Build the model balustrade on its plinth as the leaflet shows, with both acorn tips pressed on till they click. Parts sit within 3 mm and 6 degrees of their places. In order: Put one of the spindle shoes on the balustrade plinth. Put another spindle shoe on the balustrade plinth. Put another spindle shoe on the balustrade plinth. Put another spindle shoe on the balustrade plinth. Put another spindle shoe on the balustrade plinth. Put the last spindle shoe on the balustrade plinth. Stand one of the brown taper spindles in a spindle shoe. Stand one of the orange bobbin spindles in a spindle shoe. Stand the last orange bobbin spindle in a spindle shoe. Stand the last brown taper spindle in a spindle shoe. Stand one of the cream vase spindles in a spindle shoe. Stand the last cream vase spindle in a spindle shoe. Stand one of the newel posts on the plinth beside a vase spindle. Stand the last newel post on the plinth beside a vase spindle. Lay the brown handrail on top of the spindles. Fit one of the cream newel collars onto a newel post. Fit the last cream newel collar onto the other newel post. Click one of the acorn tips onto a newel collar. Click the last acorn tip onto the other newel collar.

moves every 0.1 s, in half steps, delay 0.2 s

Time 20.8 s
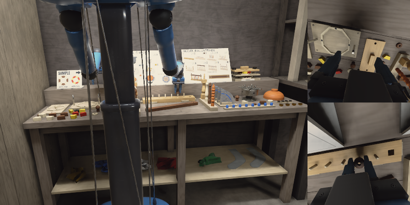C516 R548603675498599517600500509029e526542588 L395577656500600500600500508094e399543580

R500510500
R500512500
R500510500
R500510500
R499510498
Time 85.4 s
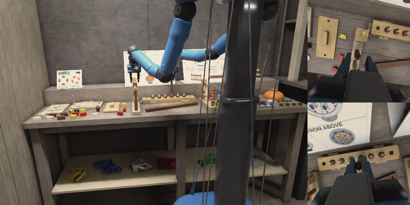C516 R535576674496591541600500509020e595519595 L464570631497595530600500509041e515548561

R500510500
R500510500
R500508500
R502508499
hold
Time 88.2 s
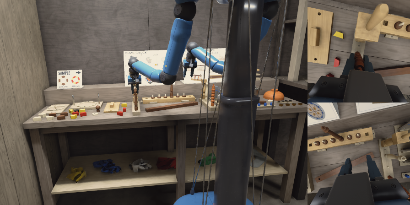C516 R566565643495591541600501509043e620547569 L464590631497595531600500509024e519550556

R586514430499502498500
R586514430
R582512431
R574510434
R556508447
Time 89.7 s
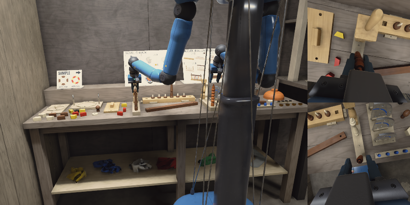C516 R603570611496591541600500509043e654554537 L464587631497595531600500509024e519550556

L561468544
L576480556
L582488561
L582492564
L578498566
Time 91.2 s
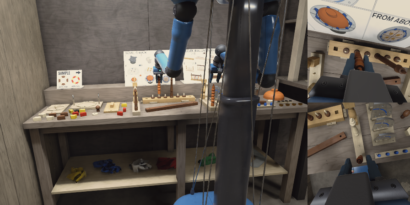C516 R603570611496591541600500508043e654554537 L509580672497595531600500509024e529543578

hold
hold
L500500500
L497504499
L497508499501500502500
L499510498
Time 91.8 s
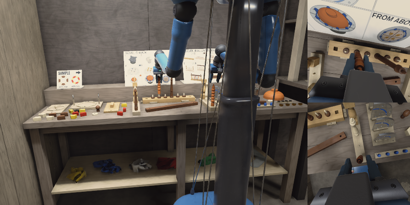C516 R603570611496591541600500508043e654554537 L509580672497595531600500509024e529543578

L500510500
L500508500
L500508500
L500510500
L500510500
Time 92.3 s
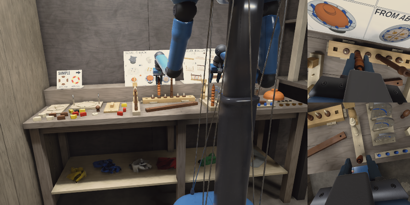C516 R603570611496591541600500508043e654554537 L509583671497595532600500509024e529544577

L499508498
L499508498
L500510500
L500508500
hold
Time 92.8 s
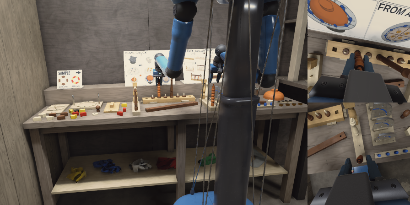C516 R603570611496591541600500508043e654554537 L509585671497595532600500509024e529544576

hold
L500502500500500500512
L500500500
hold
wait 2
L500498500
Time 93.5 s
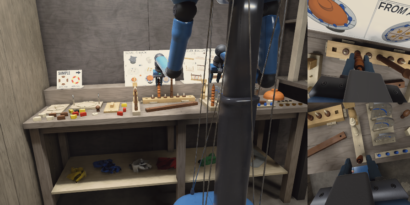C516 R603570611496591541600500509043e654554537 L509586671497595532600500509033e529544576

hold
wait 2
R500516500 L500482500
R499536503 L499462498
R499552503 L501448497
R498558501 L502442492
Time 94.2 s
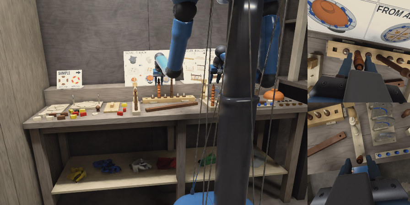C516 R603572611496591541600500509043e655554536 L509583671497595532600500509036e529544577

R500556500 L497444469
R500548500 L488452441502500499503
R499536498500500500500 L474466419
R500526496500500500460 L458478406503500501500
R501518497500500500460 L449490402503500501500
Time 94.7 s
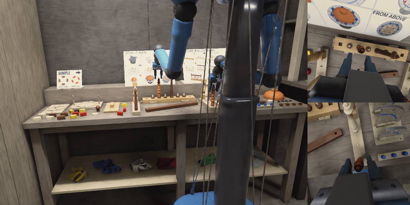C516 R602587612497591541600500508043e658553533 L507569662497594533600500509036e529545574

R500508500500500500460 L444500405503500501500
L441506407
L439508409502500499500
R500500500500500500469 L437510410503500501500
L435510411503500501500
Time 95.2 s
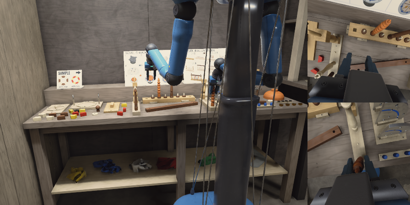C516 R602590612497591541600500508026e659553532 L492567637497593536600500509039e528551556

L438510411503500501500
L438508411503500501500
L439506413503500501500
L445504419
L459504436
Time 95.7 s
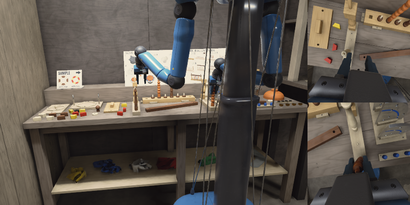C516 R602590612497591541600500508024e659553532 L475569612497592539600500508039e530554544

L472502456500500500500
L486500478
hold
hold
hold
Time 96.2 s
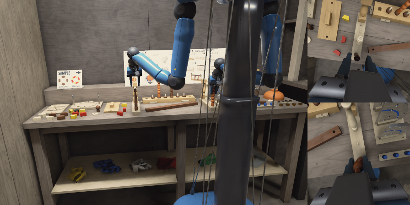C516 R602590612497591541600500508024e659553532 L467570599497591540600499508039e530554540

R500484500
R498468501
R493458507
R486456516
R468460539
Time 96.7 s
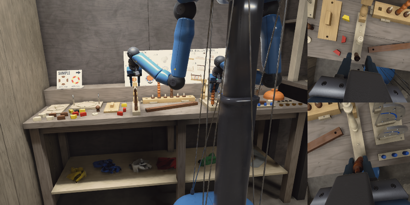C516 R602586612496591541600500508024e658553532 L467570599497592540600500508039e530554541

R451468560
R439476572
R433484577
R432490579
R434494578
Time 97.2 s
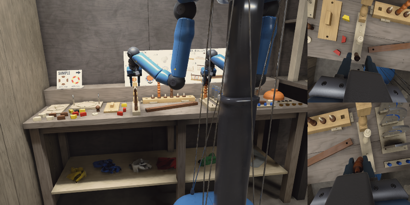C516 R590577626497591540600500508024e645555547 L467570599497592540600500508039e530554541

R435496577
R433498577
R431502578 L500500500
R432504579
R434506578
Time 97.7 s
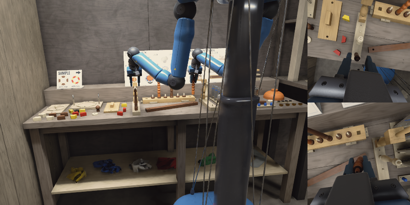C516 R572576648497591540600500508024e626549567 L467570599497592540600500508039e530554541

R433508577501498502500
R435508573
R441508567
R454508551
R469506534
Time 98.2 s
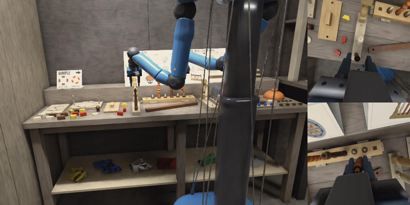C516 R553578669497591540600500509024e610536585 L467570599497592540600500508039e530554541

R484504515
hold
hold
hold
R502500499
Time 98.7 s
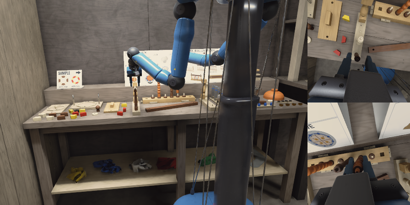C516 R548579675496591541600500509024e603528592 L467570599497592540600500508039e530554541

R503504501499500498500
R503508501
R501510502
R501510502
R500508500
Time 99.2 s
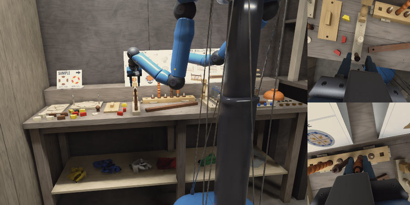C516 R548581675497592540600499509024e603528592 L467570599497592540600500508039e530554541

R502508499
R502510499
R502510499
R502510499
R502510499
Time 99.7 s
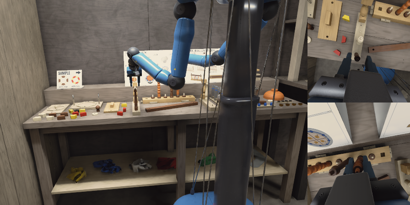C516 R548584676497591540600500509024e604528592 L467570599497592540600500508039e530554541

R502510499
R500508500
R500504500
hold
R502504499
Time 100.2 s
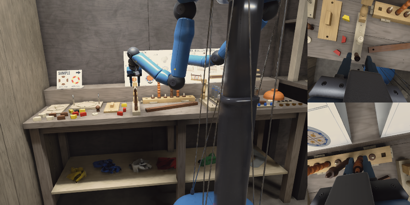C516 R548586676497591540600500509024e603527592 L467570599497592540600500508039e530554541

hold
R502504499500500500512
R502502499
R502500499
hold
hold
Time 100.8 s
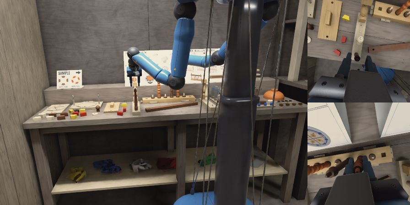C516 R548586675497591541600500509031e604528592 L467570599497592540600500508039e530554541

hold
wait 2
R500484500 L500518500
R500466500 L499536498
R499452498 L499546498501500502500
R500446496 L499548498
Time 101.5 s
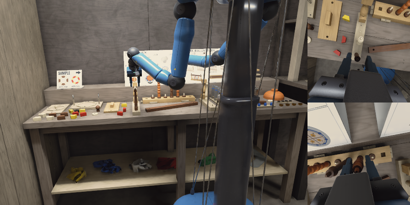C516 R548584675497591541600500509036e604528592 L467572599497592540600500508039e530554540

R507442481 L502540499
R517444463499500498503 L502530499500498500461
R536454448 L502518499
R558466442
R576482444 L500500500
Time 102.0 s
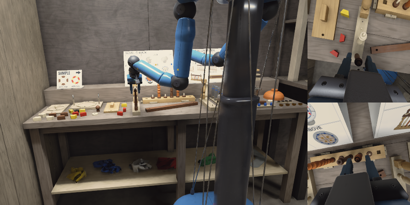C516 R550570671497591540600500509036e605531590 L467583599496591540600500509039e535555538

R588494448
R591504453
R592512458
R593516459
R594516461
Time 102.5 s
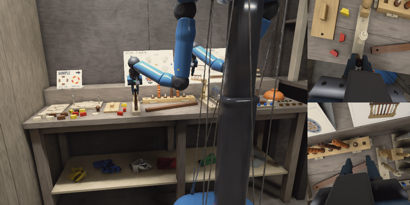C516 R570565657496591541600500509039e619544577 L467584599496591540600500509020e535555538

R590516463
R582514464498502501500
R563510472
R540506481
R520502490
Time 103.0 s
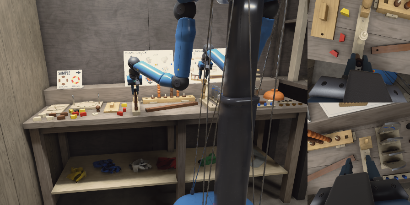C516 R594569646496592540600500509039e635552563 L467584599496591540600500509020e535555538

hold
hold
hold
L502484499
L502468499
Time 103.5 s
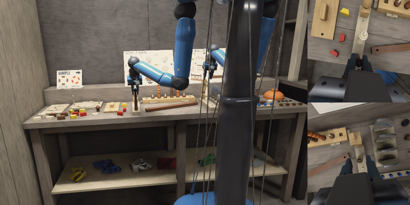C516 R600570643496592540600500509039e638553559 L467584599496591540600500509020e535555538

L506458506
R500500500 L512456516
L527458538
L542464558
L557474570
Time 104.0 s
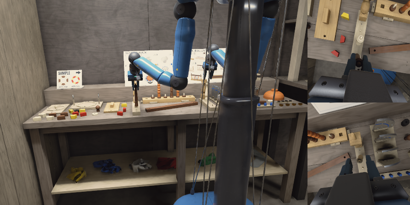C516 R600570643496592540600500508039e638553559 L468576601496591540600500509020e533554539

L563482576
L564488578
L564492578
L564494578502502499500
L564498578
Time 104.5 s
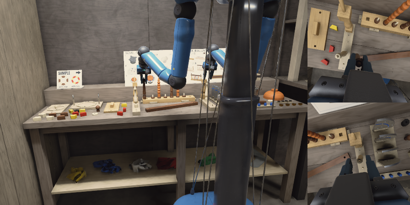C516 R600570644497592540600500508039e638553559 L483569620496592540600501509020e532554544

L564500578
L564502578
L562504579
L562506579
L559508581
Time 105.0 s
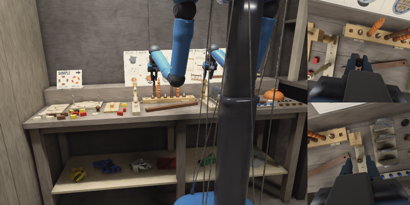C516 R600570643497592540600500508039e638553559 L501569641496591540600500509020e531553553

L557510582
L552510578
L545510573
L532508558
L520506539
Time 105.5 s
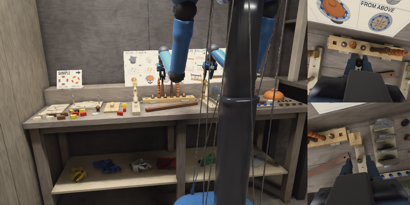C516 R600570644497592540600500508039e638553559 L517572664496591540600500509020e533548568

L507502519
hold
hold
hold
hold
